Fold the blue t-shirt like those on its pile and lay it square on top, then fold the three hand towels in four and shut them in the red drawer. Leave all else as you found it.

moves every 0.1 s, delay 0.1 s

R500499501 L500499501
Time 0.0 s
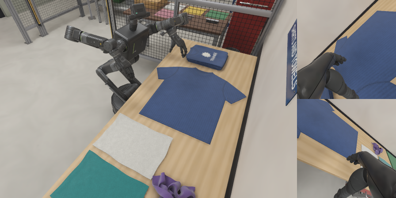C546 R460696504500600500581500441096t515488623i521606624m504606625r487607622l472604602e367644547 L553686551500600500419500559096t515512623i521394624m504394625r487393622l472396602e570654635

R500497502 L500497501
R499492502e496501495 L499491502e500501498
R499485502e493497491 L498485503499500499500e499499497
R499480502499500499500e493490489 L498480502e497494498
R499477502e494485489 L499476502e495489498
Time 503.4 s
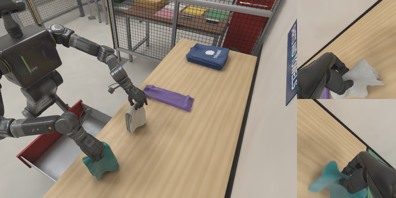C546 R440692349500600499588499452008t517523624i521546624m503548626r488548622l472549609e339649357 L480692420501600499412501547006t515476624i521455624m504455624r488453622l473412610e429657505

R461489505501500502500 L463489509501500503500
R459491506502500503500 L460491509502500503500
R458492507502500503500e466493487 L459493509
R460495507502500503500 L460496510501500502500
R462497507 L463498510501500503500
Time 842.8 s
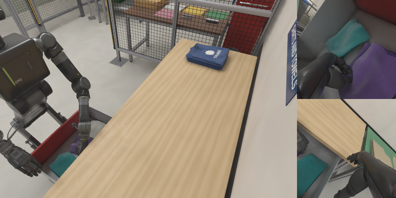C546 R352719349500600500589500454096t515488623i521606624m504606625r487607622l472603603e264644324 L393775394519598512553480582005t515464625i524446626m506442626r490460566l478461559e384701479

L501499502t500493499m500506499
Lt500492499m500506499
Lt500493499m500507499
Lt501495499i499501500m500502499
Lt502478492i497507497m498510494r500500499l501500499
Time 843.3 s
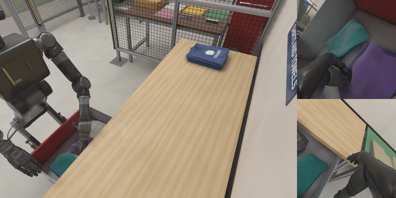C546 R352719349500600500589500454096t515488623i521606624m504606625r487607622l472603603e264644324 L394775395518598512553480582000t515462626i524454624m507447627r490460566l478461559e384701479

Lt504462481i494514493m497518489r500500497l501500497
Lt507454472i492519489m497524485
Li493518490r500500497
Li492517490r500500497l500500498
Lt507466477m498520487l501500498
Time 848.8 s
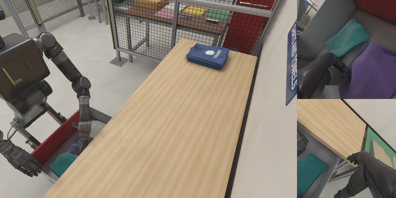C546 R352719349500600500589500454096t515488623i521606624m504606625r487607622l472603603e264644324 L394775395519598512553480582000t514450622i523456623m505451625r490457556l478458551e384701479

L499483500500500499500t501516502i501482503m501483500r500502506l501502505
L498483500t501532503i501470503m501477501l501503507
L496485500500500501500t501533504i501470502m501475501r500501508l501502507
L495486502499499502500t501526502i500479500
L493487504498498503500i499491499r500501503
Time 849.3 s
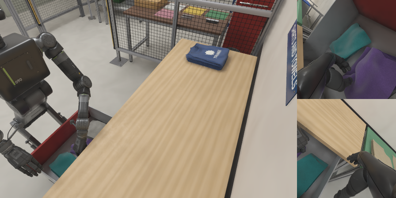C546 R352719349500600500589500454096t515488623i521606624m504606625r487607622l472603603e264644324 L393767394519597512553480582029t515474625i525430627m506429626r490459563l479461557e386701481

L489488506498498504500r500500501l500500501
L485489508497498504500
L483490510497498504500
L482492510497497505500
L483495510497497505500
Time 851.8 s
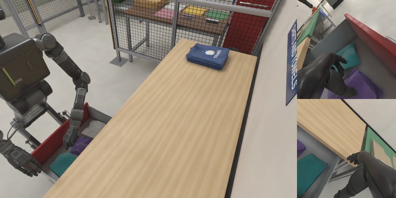C546 R351719349500600500589500454096t515488623i521606624m504606625r487607622l472603603e264644324 L372763405501600500547500588062t515503625i519400626m505453595r490460566l478461560e377708501

Lm501501492
Lm500500495
hold
hold
hold
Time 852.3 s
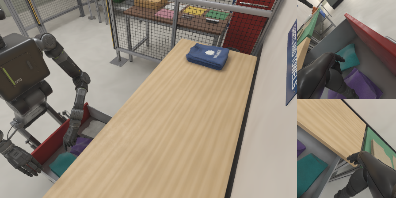C546 R352719349500600500589500454096t515488623i521606624m504606625r487607622l472603603e264644324 L372763405501600500547500588072t515512623i515394624m506456575r490460566l478461560e377708501

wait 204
L501500501t500493502i500509502
L501501501t500487502i500515502
Lt500486501i500516501
L501501500499500501500t500490500i500512500
L501501500i500511500
L501501501i500505500
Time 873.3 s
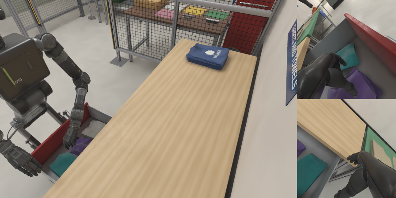C546 R351719349500600500589500454096t515488623i521606624m504606625r487607622l472603603e264644324 L372763405500600500547500588049t515498626i515412625m506456575r490460566l478461560e377708501

L501501501t500513498i500505500
L501502501499500500500t500506500i500502500
L501502500t500487500i501513499m500500498r500500499l500500499
Lt500499500i500502500m501500500r501500500l501500500
L502501500t500498499i500501500r500500501
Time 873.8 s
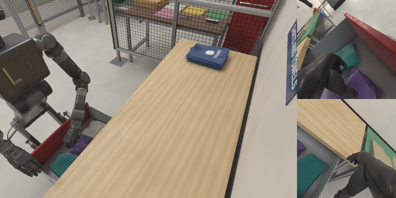C546 R351719349500600500589500454096t515488623i521606624m504606625r487607622l472603603e264644324 L372765405500600499547501588046t515500625i515421625m506456574r490460566l478461559e377708501

L502501501499499501500t500499499m500500501r500500501
L501501501t500492499i500499500
L501502501t500490500
Lt500494500i500506499
L501501500t501478497i502523495m500500497r500500497l500499498
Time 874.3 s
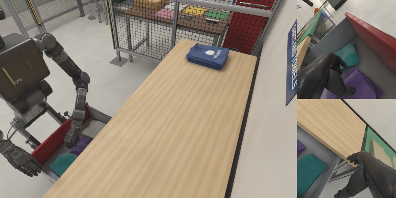C546 R352719349500600500589500454096t515488623i521606624m504606625r487607622l472603603e264644324 L373765405499600498547503588037t515491624i515422625m506456574r490460566l479461560e377708501

L501501500t500497500i500498500m501500500r500500499l500499500
L501501501499500500500t499500500m500500501r500500501
L501501501t499507501r500500502l500500501
L501501501r500500501
L501500500500500501500i500499500
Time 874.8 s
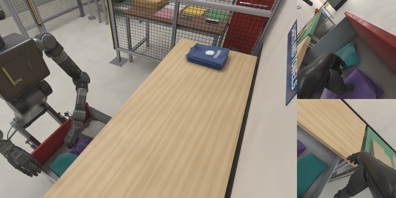C546 R351719349500600500589500454096t515488623i521606624m504606625r487607622l472603603e264644324 L373766405499600497547503588029t515484624i515423625m506457574r490460566l479460559e377708502

hold
hold
hold
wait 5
L500504501
L500508501
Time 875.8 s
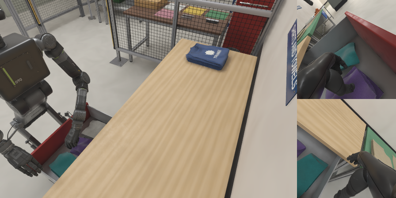C546 R351719349500600500589500454096t515488623i521606624m504606625r487607622l472603603e264644324 L373766404498600497547504588031t515485624i515422625m506456575r490460566l479460559e377708501

L500510501e501500498
L501510500
L501511500
L500511500
L500510501499501500500
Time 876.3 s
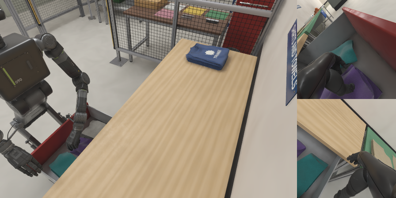C546 R352719349500600500589500454096t515488623i521606624m504606625r487607622l472603603e264644324 L373772404498600497547503588031t515485624i515422625m506456575r490460566l479460559e377708500

L501508501
L501505500
hold
hold
hold
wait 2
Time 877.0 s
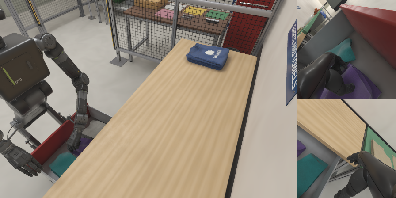C546 R351719349500600500589500454096t515488623i521606624m504606625r487607622l472603603e264644324 L373776404498600496547504588031t515485624i515422625m506456575r490460566l479460559e376708499

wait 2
L501499502t501497500i500502500
L501499503t500495500i500505500
L502500503t500495500
L502500503t500495500i500504500
L502499503t500496500i500504500
L501499503501500500500t500496500i500504500
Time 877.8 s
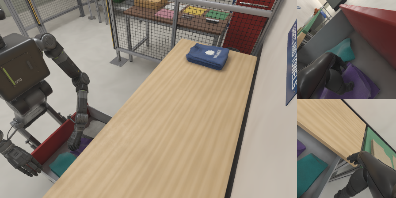C546 R351719349500600500589500454096t515488623i521606624m504606625r487607622l472603603e264644324 L374776405498600496547504588023t515480624i515426625m506456575r490460566l479460559e376708500

L502500503t500496500i500504500
L502500504t500496500i500504500
L502499504t500495500i500504500
L502499504t500495500i500504500
L502500504t500495500i500505500
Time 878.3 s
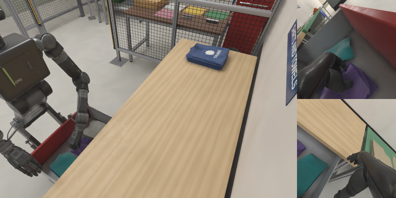C546 R351719349500600500589500454096t515488623i521606624m504606625r487607622l472603603e264644324 L374775407499600497547503588015t515474625i516431625m506457575r490460566l479460559e376708501

L502500503500499500500t500495500i500505500
L502500503t500495500i500505500
L502500503t500494500i500506500
Lt500494500i500506500
Lt500494500i500506500
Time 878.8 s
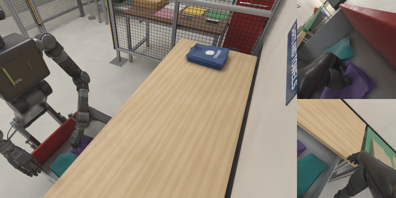C546 R351719349500600500589500454096t515488623i521606624m504606625r487607622l472603603e264644324 L375775409499600497547503588006t515468625i516437626m506456575r490460566l479460559e376708503

Lt500493499i501507499
Lt500492499i501508499
Lt500496499i501508499
Lt502480493i503518493m500500498r500500498l500500499
Lt504463483i507534483m500500497r500500497l500500497
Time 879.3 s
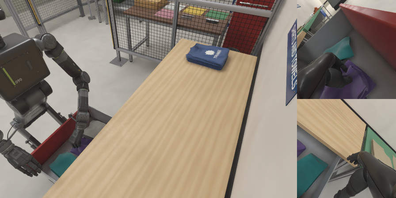C546 R351719349500600500589500454096t515488623i521606624m504606625r487607622l472603603e264644324 L375775409499600497547503588002t515466626i516441627m506456575r490460566l479460559e376708503

Lt507451472i510543471m500500497
Li510542472m500500497r500500497
Lm500500497r500500497l501499498
Lm500500497l501499498
Li510543472m500500497r500500497l501499498
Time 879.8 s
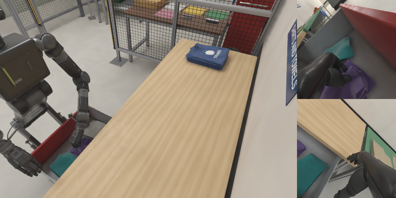C546 R351719349500600500589500454096t515488623i521606624m504606625r487607622l472603603e264644324 L375775409499600497547503588000t515462625i516443626m506456570r490460562l479460556e376708503

Lm500500497l500500498
Lm500500497r500499497l500500498
Lm500500497l500500498
Lm500500497r500499498l500499498
Lm500500497r500499498
L501496501m500499498l500499499
L501491501r499499499
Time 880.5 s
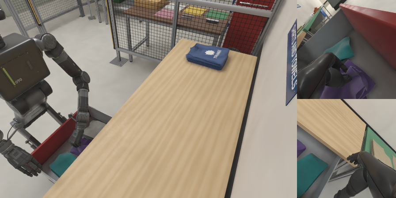C546 R351719349500600500589500454096t515488623i521606624m504606625r487607622l472603603e264644324 L375775408499600497547503588000t515462625i516442626m506456564r490459557l478459552e376708503

L502488501r499499499
L503487501499501500500
L503487501
L503486501
L505487501r500499500
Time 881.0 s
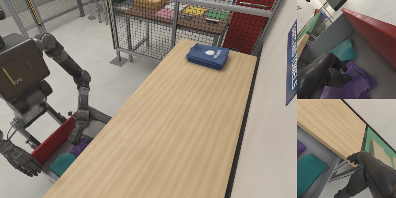C546 R351719349500600500589500454096t515488623i521606624m504606625r487607622l472603603e264644324 L376770409499600496547504588000t515462625i516442626m506455563r490458556l478458551e378707505

L506487500
L506488500
L506490500
L504494501
L502497500
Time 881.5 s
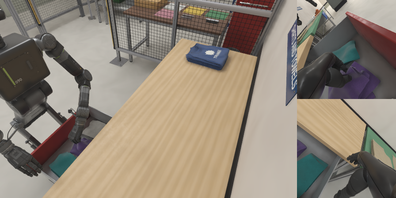C546 R352719349500600500589500454096t515488623i521606624m504606625r487607622l472603603e264644324 L379763409499600496547504588000t515462625i516442626m506455563r490457556l478458551e380706506

hold
hold
hold
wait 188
L503495500504500499500
L505490499507500497500
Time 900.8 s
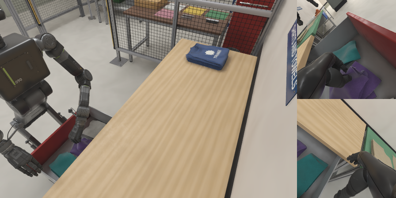C546 R352719349500600500589500454096t515488623i521606624m504606625r487607622l472603603e264644324 L379763409499600497547504588000t515462625i516442626m506455563r490457556l478458551e381706505

L507487498509500495500
L508487498510500495500
L509488499510500495500
L508490501511500494500
L507492502512500494500
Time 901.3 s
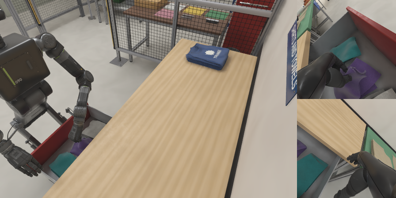C546 R352719349500600500589500454096t515488623i521606624m504606625r487607622l472603603e264644324 L383757408506599513547486587000t515462625i516443626m506455563r490457556l478458551e385704499

L507493502512500494500
L507495503512500494500
L507496504512500494500
L507498505511500494500
L506499504509500495500
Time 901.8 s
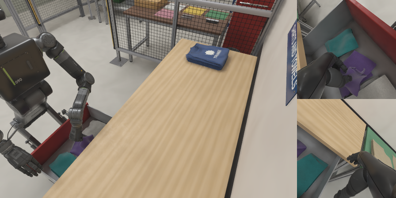C546 R352719349500600500589500454096t515488623i521606624m504606625r487607622l472603603e264644324 L387754410517593534544462582000t515463625i516444626m506455563r490457556l478458551e389701490

L503499503506500497500
hold
hold
hold
hold
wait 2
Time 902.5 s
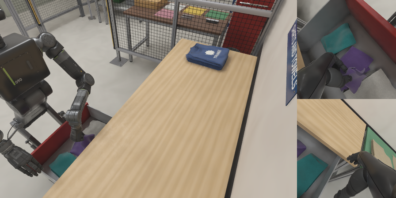C546 R352719349500600500589500454096t515488623i521606624m504606625r487607622l472603603e264644324 L388754412522588542542453578000t515463625i516444625m506455563r490457556l478458551e390700486

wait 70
L499502503
L498506506
L498508507
L497507506
L496507505
L496507504499500500500
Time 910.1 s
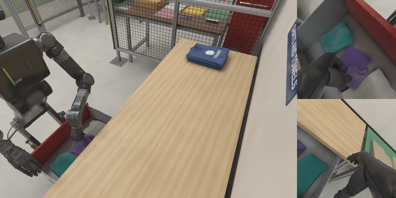C546 R352719349500600500589500454096t515488623i521606624m504606625r487607622l472603603e264644324 L387757414522588542542453578000t515463625i516444625m506455563r490457556l478458551e389701488

L497506502496500501500e500501509
L496506500492500503500
L495506498491500505500
L494505496490500505500
L494505494490500505500
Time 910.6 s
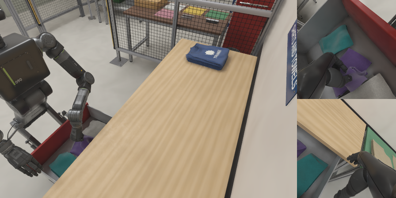C546 R352719349500600500589500454096t515488623i521606624m504606625r487607622l472603603e264644324 L385760414518593533543462582000t515463625i516444625m506455563r490457556l478458551e387702493

L493505493490500506500
L494504493489500506500
L494504495489500505500
L496504497489500505500
L496504498489500506500
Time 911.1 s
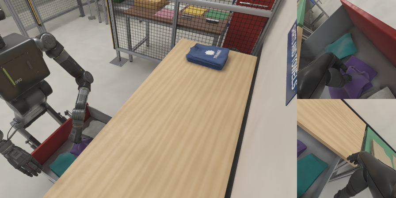C546 R352719349500600500589500454096t515488623i521606624m504606625r487607622l472603603e264644324 L381763410508599515546483587000t515462625i516443626m506455563r490457556l478458551e384704499

L497504497489500506500
L497504498490500506500
L497504498490500505500
L497504498490500505500
L497503499490500505500
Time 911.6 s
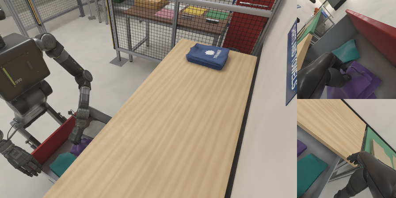C546 R352719349500600500589500454096t515488623i521606624m504606625r487607622l472603603e264644324 L378766407498600496547504588000t515461625i516441626m506455563r490457556l478458551e381706504

L497503499490500505500
L498503499490500505500
L499503499491500505500
L499503500491500505500
L499502500492500505500t507458474
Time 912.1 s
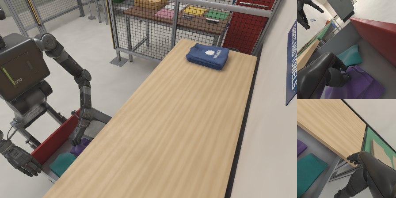C546 R352719349500600500589500454096t515488623i521606624m504606625r487607622l472603603e264644324 L376768406489597479546524586000t515460624i516440626m506455563r490457556l478458551e378707507

L499502501492500504500
L499501500493500504500
L500500500496500502500
hold
hold
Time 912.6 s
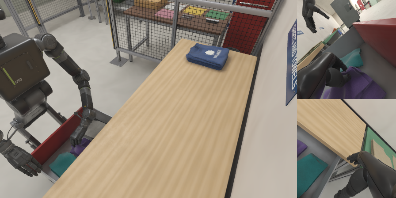C546 R351719349500600500589500454096t515488623i521606624m504606625r487607622l472603603e264644324 L375768405483593467544537582000t514459624i515440626m506455563r490457556l478458551e374708508

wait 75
L501499501
L502495500503501499500
L504490499507500497500
L506488499508500495500
L506488500509500495500
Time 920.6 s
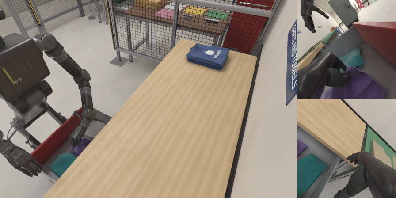C546 R351719349500600500589500454096t515488623i521606624m504606625r487607622l472603603e264644324 L376767405485595472545532583000t515459624i515440626m506455563r490457556l478458551e377707508

L506488500510500495500e516492495
L506488500510500495500
L506488500510500495500
L505489501511500495500
L506490501512500494500
